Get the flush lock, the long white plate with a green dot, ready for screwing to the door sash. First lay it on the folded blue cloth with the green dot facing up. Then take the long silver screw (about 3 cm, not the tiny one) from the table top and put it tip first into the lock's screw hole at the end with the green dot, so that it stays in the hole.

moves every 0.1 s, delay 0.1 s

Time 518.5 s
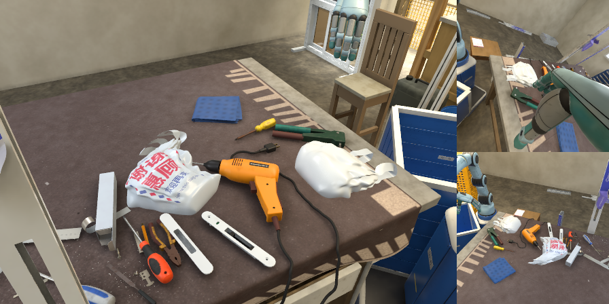C539 R586600494500600500468500405114t518487647i525624648m505625649r485625645l467623622e658539439

hold
R496501496t500502501i500499500m500499500r500499500l500499500
R490503489500501500500t500507502i500497501m500498500r500496500l500497502
R481505478500502500500t500503501m500497500r500497500l500498501
R473507469500503500500t500505501i500497501m500499500r500495500l500497502
R465509459500504500500t500512502i500493501m500498500r500495500l500497502
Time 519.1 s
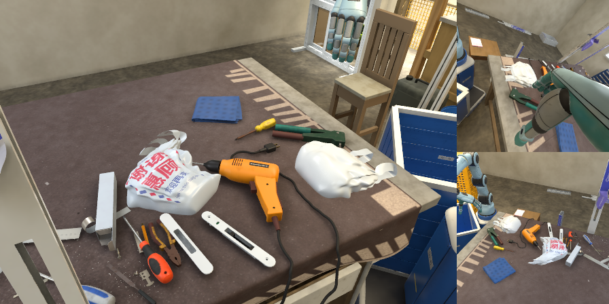C539 R582601490500600500467500406112t518492648i525621649m505622649r485622645l467620624e658539437

R459510452499505501500t500501500i500498500m500497500r500497500l500501500
R454511447499506501500t500500499i500498499m500495500r500496500l500499500
R452512444499506501500t500498498i500498499m500495500r500496500l501497502
R451513443499506501500t500501499m500495500r500495500l500495502
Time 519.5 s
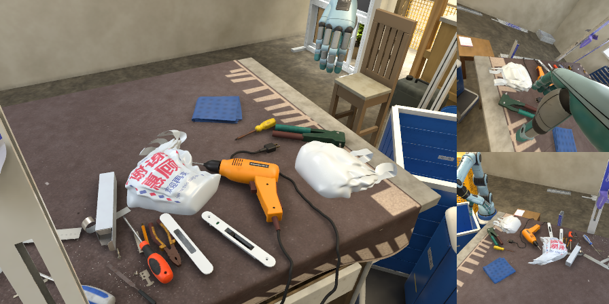C539 R570604476500600500462500408103t518496649i525616649m505618649r485616645l467617626e655538431

R451512442499506502500t500503500i500496500m500495500r500495500l500496502
R451512443499506502500t500505500i500495500m500495500r500495500
R450513443499506502500t500505500i500495500m500495500r500495500l500495502
R450513443499506501500t500504500i500495500m500495500r500495500l500497501
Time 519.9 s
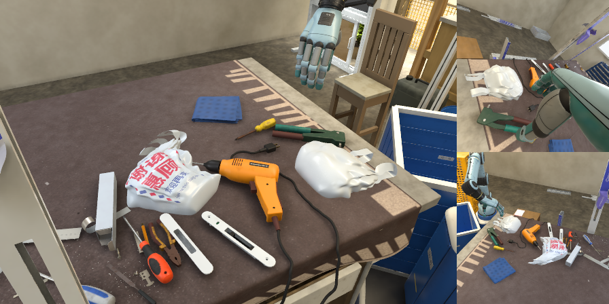C539 R555608458500600499456499410093t518501648i525611649m505612649r485610645l467612628e652537425

R450513442499506501500t500504500i500495500m500495500r500495500l500497501
R451513442499506502500t500504500i500495500m500495500r500495500l500496501
R451513442499506502500t500504500i500495500m500495500r500495500l500494501
R451513443499506502500t500504500i500495500m500495500r500495500l500493501
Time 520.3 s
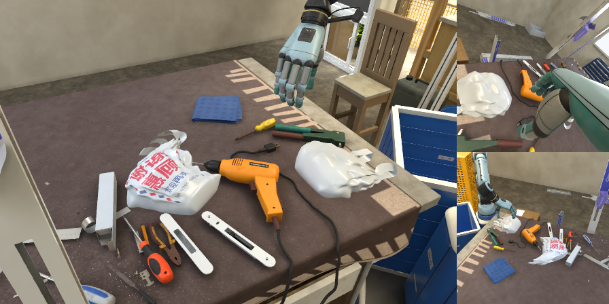C539 R540612440500600499450499413081t518506648i525604649m505606649r485603645l467606630e646539421

R450513443499505501500t500505500i500495500m500495500r500496500
R450513443499505501500i500495500m500495500r500495500l500496500
R450513442499505502500t500504500i500495500m500495500
R450513442499506502500t500504500i500495500m500495500r500496500l500496500
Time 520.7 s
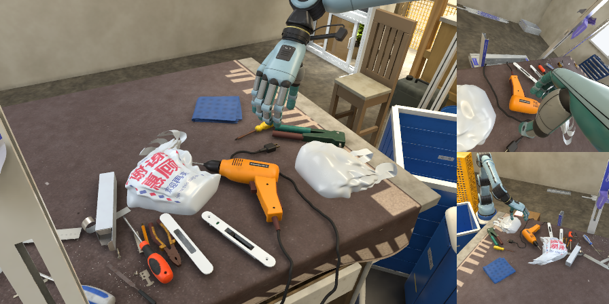C539 R525616423500600499446499416070t518511648i525598649m505599649r485597645l467599630e638541416

R450512442499506502500t500504500i500496500m500495500r500497500
R450513443499506502500t500504500i500496500m500495500r500496500l500497500
R450513443499505502500t500504500i500497500m500496500l500497500
R450513443499505501500t500504500i500496500m500496500r500497500l500497500
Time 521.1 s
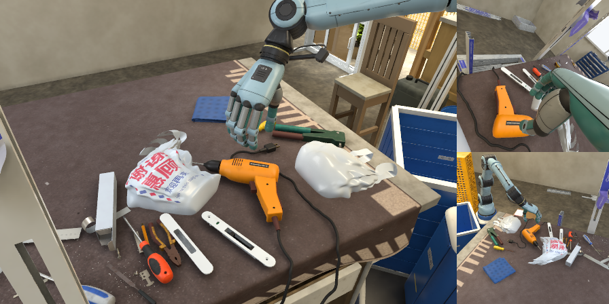C539 R509620405499600498441498420059t518515648i525593649m505593649r485593645l467595630e629546411

R450513442499505501500t500505500m500497500r500497500l500497500
R453512446499505501500t500505500i500497500m500497500r500497500
R457511451499504502500t500501500i500499500m500499500l500498500
R465509460499503502500t500508499i500495499m500497499
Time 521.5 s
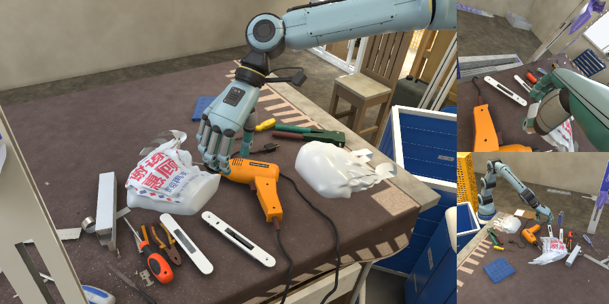C539 R495624388499600498437497423050t518521648i525589649m505589649r485589645l467592630e617552405

R473507469499503502500t500501500i500499500m500499500r500499500
R482505480t500503500i500499500m500499500
Rt500499500i500501500
R495501496i500501500
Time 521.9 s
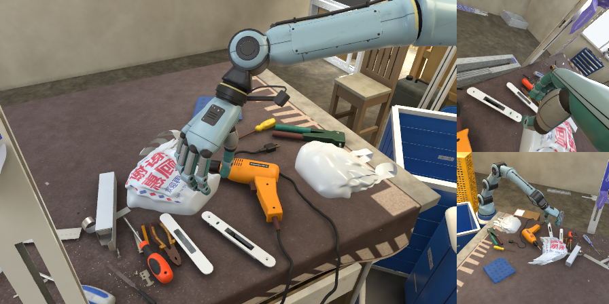C539 R486626378497600497434496425045t518524648i525587649m505588649r485588645l467591630e612556402

hold
hold
hold
R501501499
R504505496l500499500
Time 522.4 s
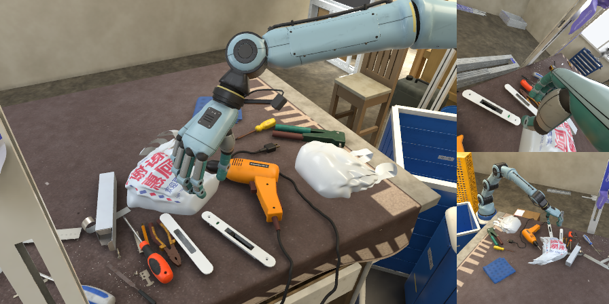C539 R486626377497600497434495425046t518524648i525588649m505587649r485588645l467591630e612556402

R509511493t500501500i500499500r500499500
R514518489t500503500
R519523485t500501500m500499500r500499500l500499500
R523529481500501500500t500501500
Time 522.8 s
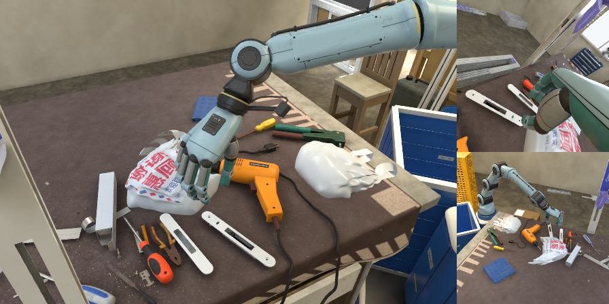C539 R489631375497600497434495425044t518526648i525587649m505587649r485587645l467590630e614555401

R526534479t500504500i500498500m500499500r500498500l500498500
R525540480t500499500i500501500m500501500
R523542482t500503500i500498500m500499500r500498500l500498500
R517541486t499500500i500499500
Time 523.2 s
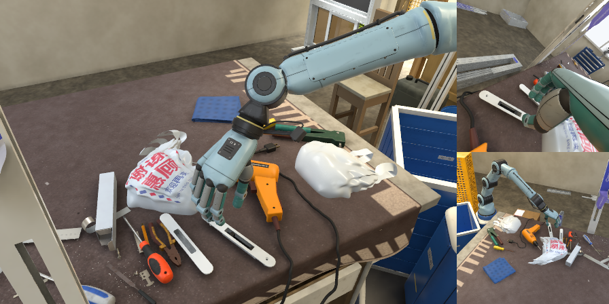C539 R496642368497600497433495425042t518527648i525586649m505587649r485585645l467588630e619552398

R511539491t500501500i500499500m499500500
R506532496t500505499i500498500m500499500
R503527498t500500501i500499500m500498500
R501520500t500502500i500499500m500499500
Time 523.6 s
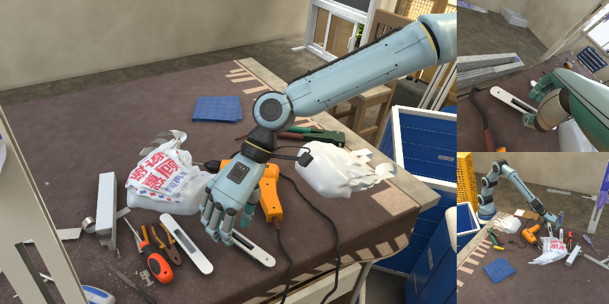C539 R499653366497600497433496425037t518530648i525584649m505585649r485585645l467587630e618553397

R500513500t500498500
Rm500499500
Rt500498500
hold
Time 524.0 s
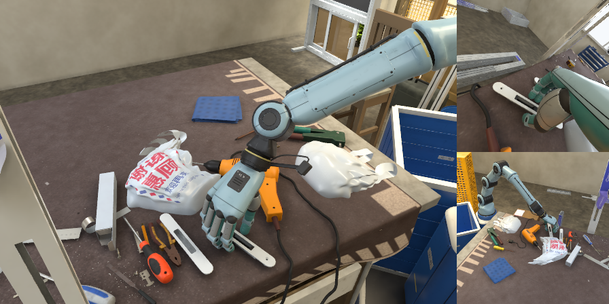C539 R499656366497600497433495425038t518528648i525584649m505584649r485585645l467587630e617554397

hold
Rt500502500i500497500m500497500r500497500l501496500
Rt500504500i500496500m500496500r500495500l501495500
Ri500496500m500496500r500495500l500495500
Rt500504500i500496500m500496500r500495500l500495500
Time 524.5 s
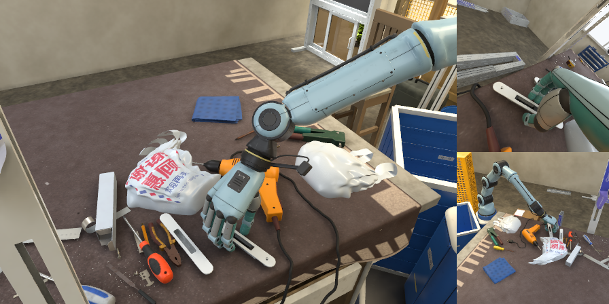C539 R499656366497600497433495425031t518531648i525580649m505580649r485580645l467583630e617554397

Rt500503500i500496500m500496500r500495500l500495500
Rt500503500i500496500m500496500r500495500l500495500
Rt500503500i500496500m500496500r500495500l500495500
Rt500504500i500496500m500496500r500495500l500494500
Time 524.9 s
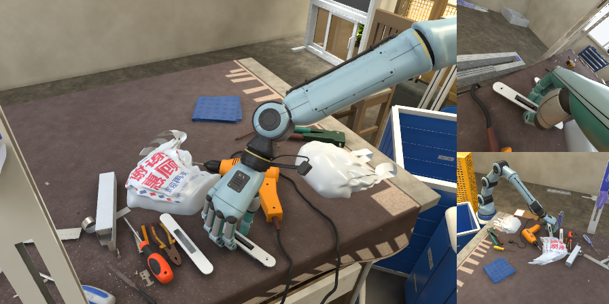C539 R499656366497600497433495425024t518534648i525576649m505575649r485575645l467576630e617554397

Rt500499500i500498500m500499500r500501500l500494500
Rt500504499r500499500l500498500
Rt500508498i500498499
hold
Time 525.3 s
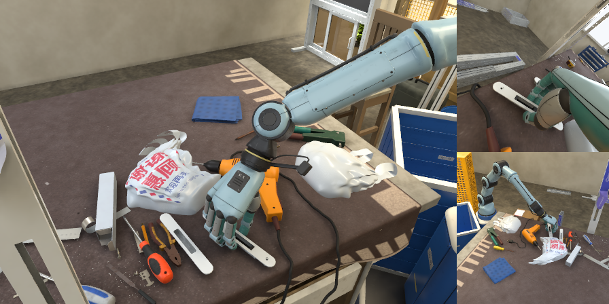C539 R499656366497600497434495425023t518534648i525575649m505575649r485574645l467572630e617554397

Ri500496499m500498499r500498499
Rm500497499l500499500
hold
hold
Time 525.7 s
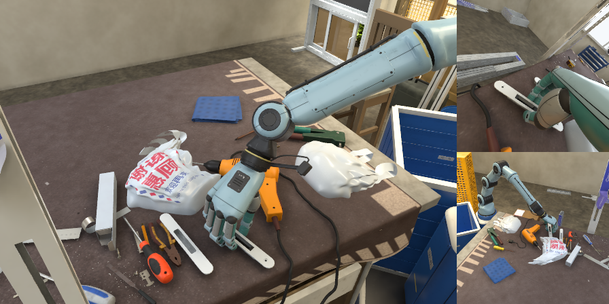C539 R499656366497600497433495425022t518535648i525575649m505574649r485573645l467571630e617554397

R500495500
R500490500
R500481500
R500474500
R500467500
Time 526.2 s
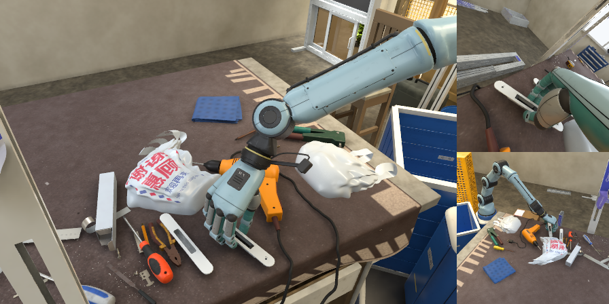C539 R499653366497600497434495425022t518535648i525575649m505574649r485573645l467571630e618553397

R500462500
R501464500
R500470500
R501480500
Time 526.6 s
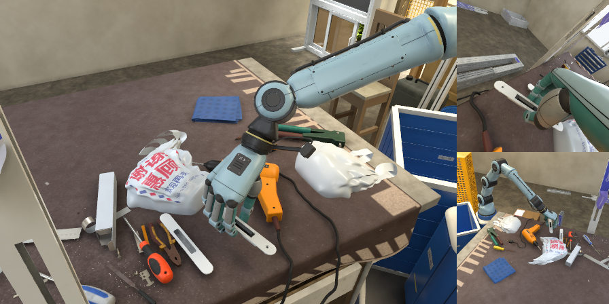C539 R499642366497600497433495426022t518535648i525575649m505574649r485573645l467571630e621551398

R500489500
hold
hold
hold
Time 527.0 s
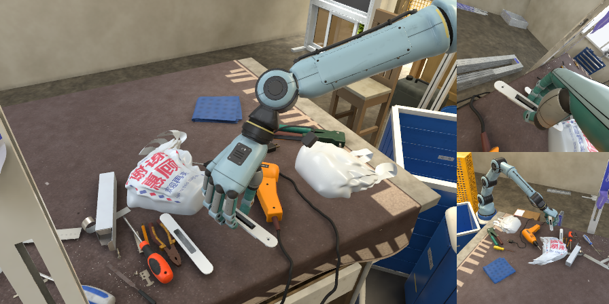C539 R499639366497600497433495426022t518535648i525575649m505574649r485573645l467571630e622550398

R500491505
R499482510500501500500
R498471521500502500500
R497465531500505500500
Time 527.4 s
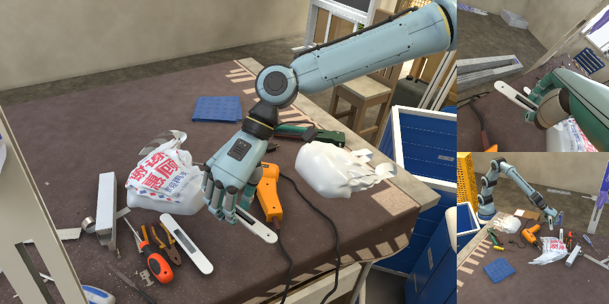C539 R499635369497600497433495426022t518535648i525575649m505574649r485573645l467571630e623549399

R495466546500510500500
R494470558500515500500
R493481568500520500500
R493489573500523500500
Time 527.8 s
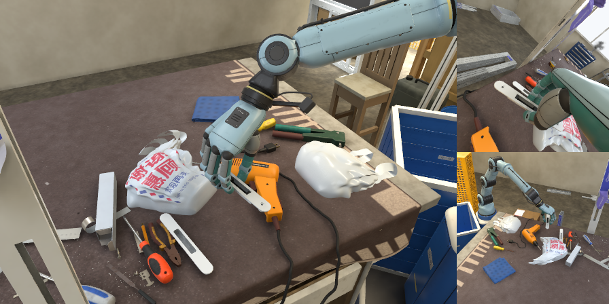C539 R497625384496600497424495435022t518535648i525575649m505574649r485573645l467571630e626547404

R492496575500525500500
R492498576501526500500
R492500576501527500500
R493500576501527500500
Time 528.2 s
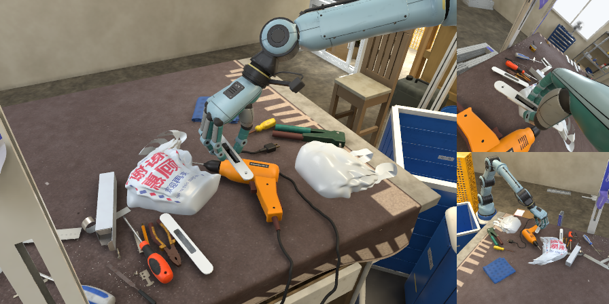C539 R494624408496600497409495458022t518535648i525575649m505574649r485573645l467571630e628546410

R493501576501527500500
R492502576501527501500
R492502575501527501500
R492503574501527501500
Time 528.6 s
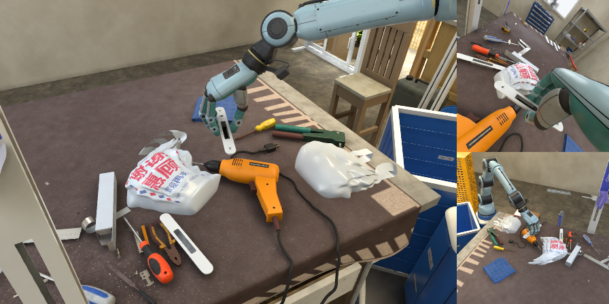C539 R492625431496600498401495486022t518535648i525575649m505574649r485573645l467571630e628547415

R492503574501527500500
R492505574501527500500
R492505574501527500500
R492506574502527500500
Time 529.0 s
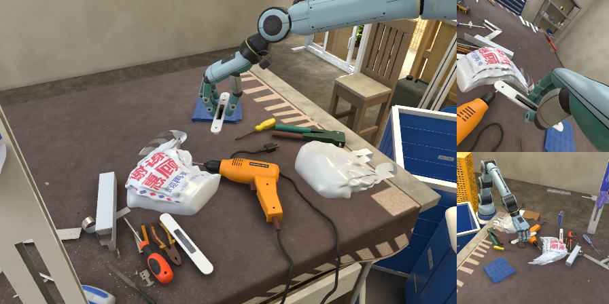C539 R489626454495600499401496514022t518535648i525575649m505574649r485573645l467571630e624550421

R492506573502526500500
R492506573502526500500
R492509574501526501500
R492513574501525501500
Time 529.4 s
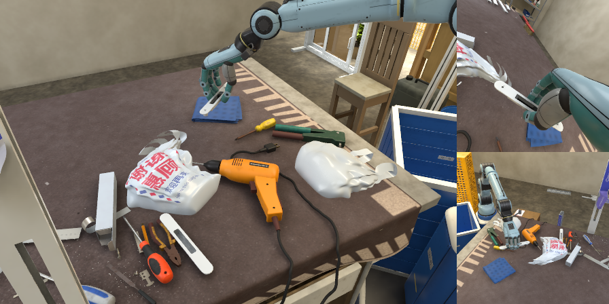C539 R487628476496600501409496541022t518535648i525575649m505574649r485573645l467571630e619555428

R492520570501522501500
R492527565502518500500
R494532554501513500500
R495534543501508500500
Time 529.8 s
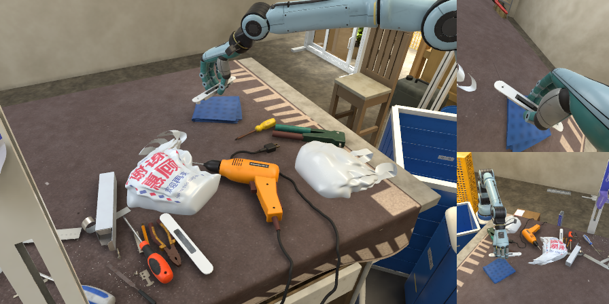C539 R484635497496600502420495559022t518535648i525575649m505574649r485573645l467571630e612564436

R496529529
R497523520
R499514511
hold
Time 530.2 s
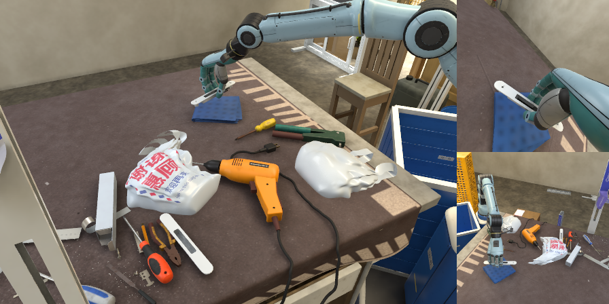C539 R483643505496600503422495562022t518535648i525575649m505574649r485573645l467571630e608569440

hold
Rt498506499i500495499r500500501
hold
hold
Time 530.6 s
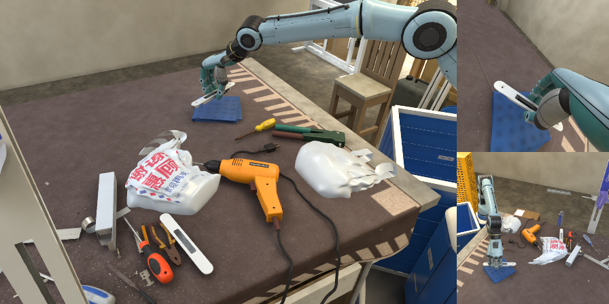C539 R483643506496600503422495562022t517534648i525574649m505574649r485574646l467571630e608569440

R503506498500501500500t500507499i500497499r500497499
R506511497500502500500
R507514496
R506512497500502500500
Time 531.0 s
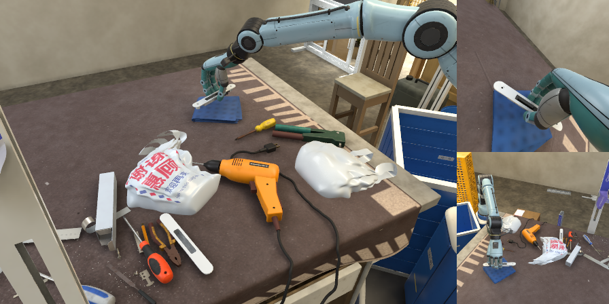C539 R484646505496600503423495563022t517534649i525574649m505574649r485573645l467571630e609569440

hold
hold
hold
Rt500508498m500499500
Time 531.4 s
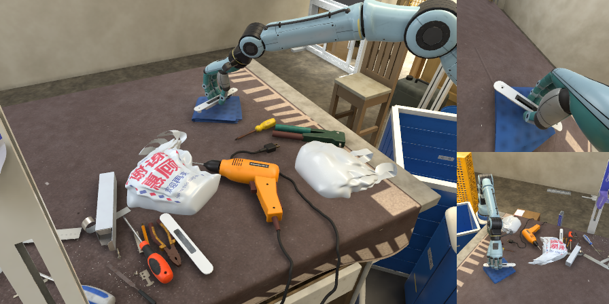C539 R485648505496600503423495564022t517534649i525574649m505574649r485573645l467571630e609568440

hold
hold
R500501500
R500503500
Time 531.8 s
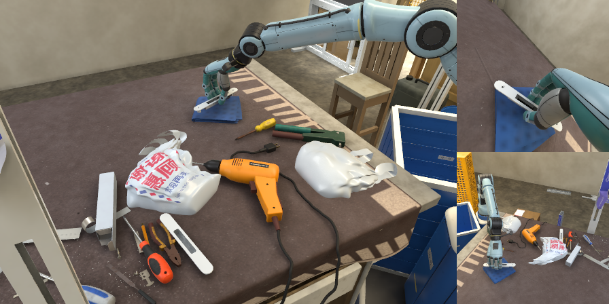C539 R485648505496600503423495564022t518535648i525575649m505574649r485573645l467571630e609568440

R500506500
R500507500
R500508500
R500507500
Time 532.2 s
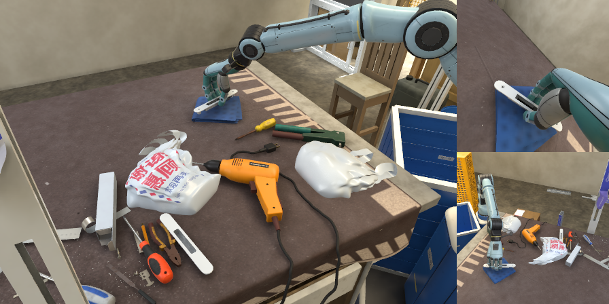C539 R485650505496600503423495564022t518535648i525575649m505574649r485573645l467571630e609569440

R501508500
R501508500
R501507500
hold
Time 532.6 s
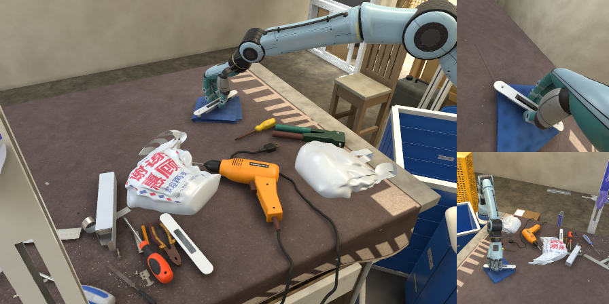C539 R485652505496600503423495564021t518536648i525574649m505574649r485573645l467571630e608569440

R500500500
hold
hold
Rt501506498m500498499
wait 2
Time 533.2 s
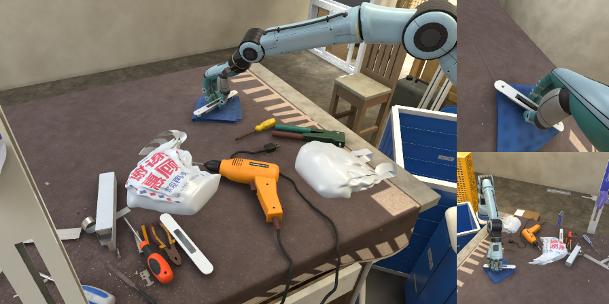C539 R485652505496600503423495564020t518536648i525574649m504574649r485573645l467571630e608569440

hold
R500499500t500505499i499496499
Rt500502500i500498500m500499500r500499500
Rt500499500i501500500m500501500r500501500
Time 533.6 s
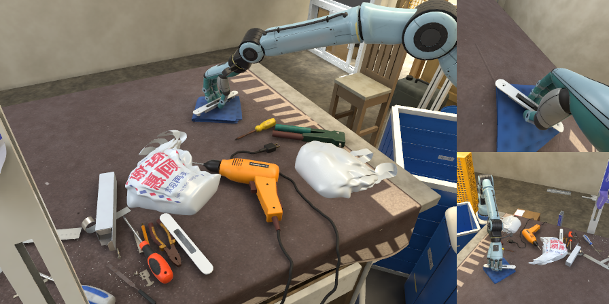C539 R485652505496600503423495564020t519536648i525574649m504573649r485573645l467571630e608569440

Ri500501500l500501500
Ri500501500m500501500
Rt500499500i500501500m500501500r500501500l500502500
Ri500502500m500502500r500502500l500502500
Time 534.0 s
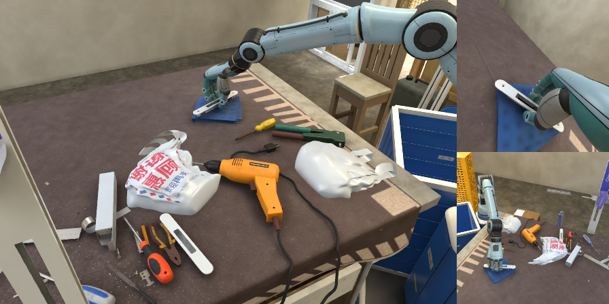C539 R485652505496600503423495564023t519534648i525576650m504575649r485574645l467573630e608569440

Rt500498500l500502500
Rt500499500
Ri500501500m500502500r500502500l500502500
Rt500501500m500501500r500503500l500504500
Rt500497500i500504500m500504500r500506500l500510500
Rm500504500
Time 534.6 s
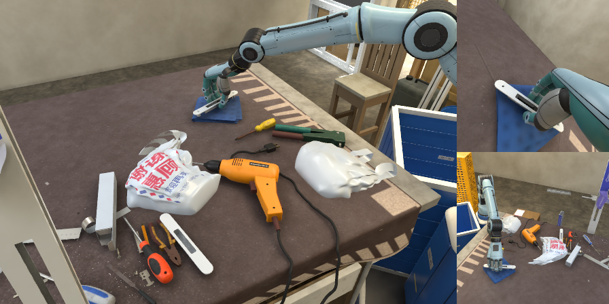C539 R485652505496600503423495564027t518533648i525578649m504578649r485578645l467577630e608569440

hold
Rt499500500i500500499m500501500r500500499l501501500
Rt500497500i500503500m500503500r500503499l501503500
Rr500504500l500503500
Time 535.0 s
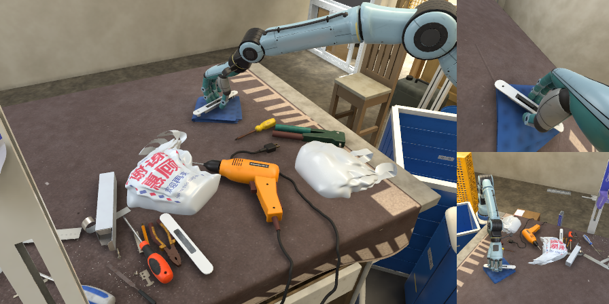C539 R485652505496600503423495564034t518530648i525582649m504582649r485582644l467585630e608569440

Rt500497500
Rt500499500i500500499r500501500
Rt500496500i500503500m500503500r500503500l500503500
Rm500504500
Rl500503500
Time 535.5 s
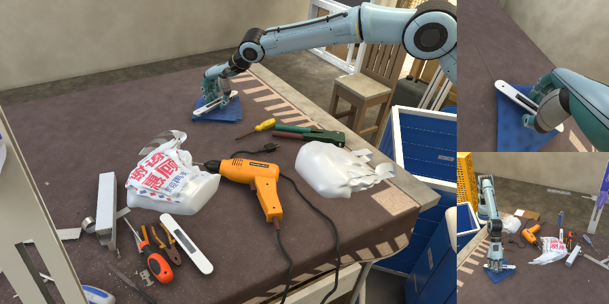C539 R485652505496600503423495564044t518525648i525586649m504586649r485587645l467589630e608569440

Rt500499500m501500500l500501500
Rt500497500i500503500m500503500r500503500l500503500
Ri500504500m500503500l500503500
Rr500503500
Ri500500499m501500500r501500500l500500499
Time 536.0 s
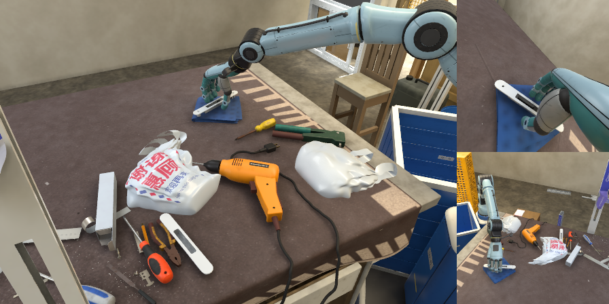C539 R485652505496600503423495564051t518522648i525591649m505590649r485591645l467593630e608569440

R501496500t500497500i500502500m500502500r500502500l500502500
R501491500t500499500i500501500m500501500r500501500l500501500
R502482502t500496500i500504500m500504500r500504500l500504500
R504473505t500499500i500501500m500501500r500501500l500501500
R509463511t500496500i500503500m500503500r500503500l500503500
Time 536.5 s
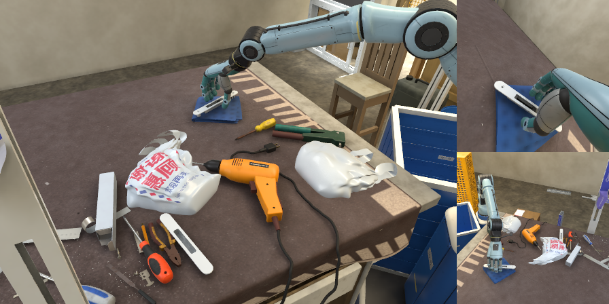C539 R486649505496600503423495564056t518519648i525593649m505593649r485593645l467596630e609568440

R515454517t500499500i500501500m500501500r500501500
R519451521t500496500i500503500m500503500r500504500l501503500
R521453524t500500501i500501500m500501500r500501500l501503500
R519459522t500497500i500503500m500503500r500503500
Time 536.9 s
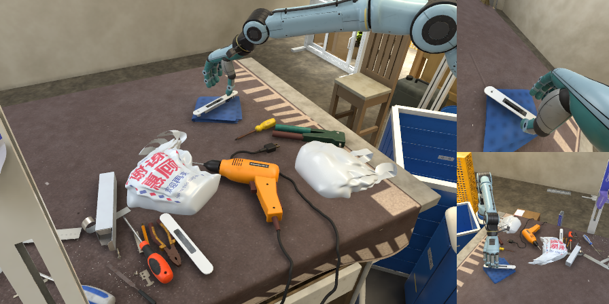C539 R490636510496600503423495564061t517516648i525595649m505595649r485596645l467599630e614564441

R516465519t500494500i500506500m500506500r500506500l500503500
R512476513t500491500i500509500m500509500r500509500l500506500
R507486508l500504500
hold
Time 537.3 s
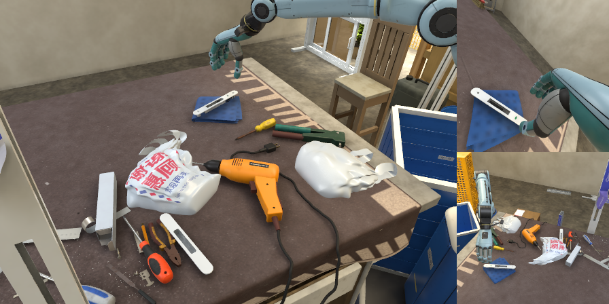C539 R494625515496600503423495564076t517509648i525603649m505603649r485603645l467605630e617562442

Rl500502499
Rl500502500
R500500500l500502500
Rl500499501
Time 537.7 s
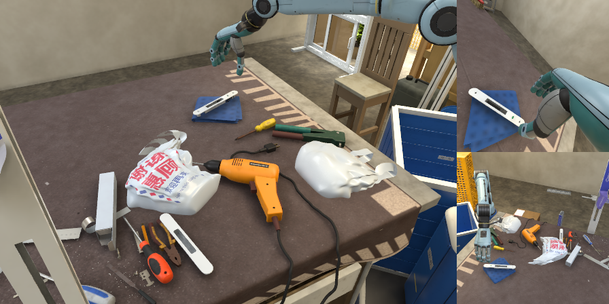C539 R495624516496600503423495564080t517507648i525604649m505605649r485605645l467607629e617562443

Rt500499500i499502500m500498500
Rt501495501i498507501m500482494r500491499l501496501
Rt500488500i495513500m501463477r501462485l503474501
Rt500484499i494512500m502453451r502445456l508446483
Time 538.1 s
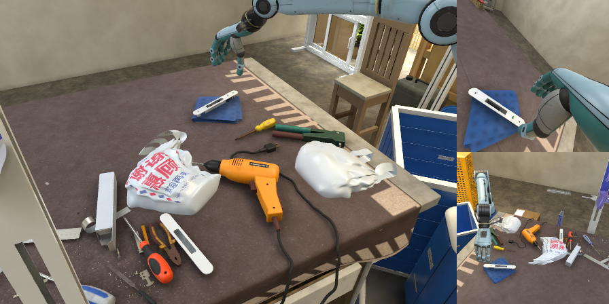C539 R495624516496600503423495564080t518503649i524610650m505592645r485599644l468603631e617562443

Rt500486498i495511498m502468449r503458441l507446455
Rr501484454l503472444
Rm501499489r501498479l500495463
Rm500500497l500501487
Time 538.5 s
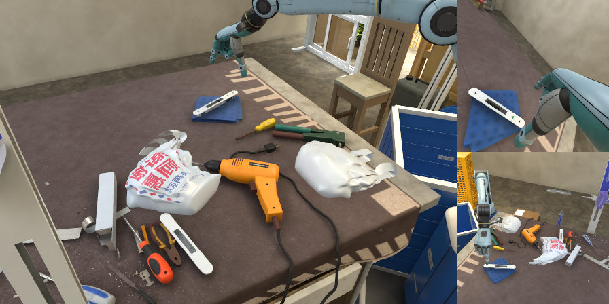C539 R495624516496600503423495564083t518487647i518623648m507552590r488548582l475544580e617562443

Rt500504501r500500498l500501495
R498499495501499500500t500505501i500497501
R495498486501498500500t500505501i500496501
R490497473502496500500t500506500i500493501
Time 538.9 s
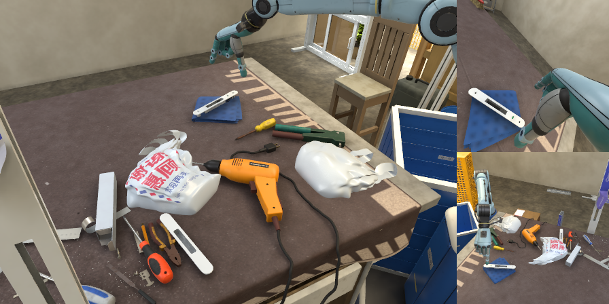C539 R495624515496600503423495564078t518491648i518622648m507552589r488548579l474546571e617562442

R486497461503493500500t500506500
R481496450504491500500t500508500i500494500l501500500
R478495441505489500500i500493500
R475494435505489500500t500506500i500491500
